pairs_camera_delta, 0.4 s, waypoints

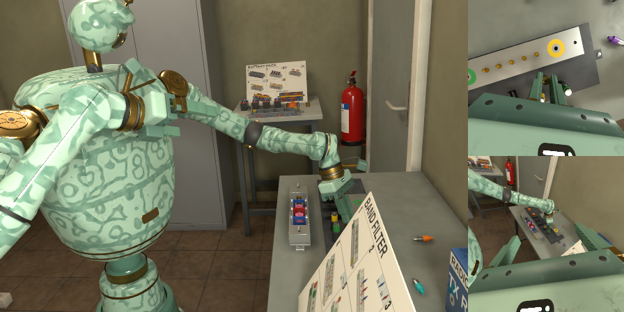R -85 -67 780, 73 6 68, 67 -27 -69, 110. L 316 168 1092, 36 93 10, -61 32 -72, 15. Camera 1469, -10 -94 -34

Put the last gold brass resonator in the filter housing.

R: position x=+0 y=+0 z=+0 | L: position x=-51 y=-50 z=-3 rotation rx=-0.8 ry=-9.8 rz=-3.5 grip=-5
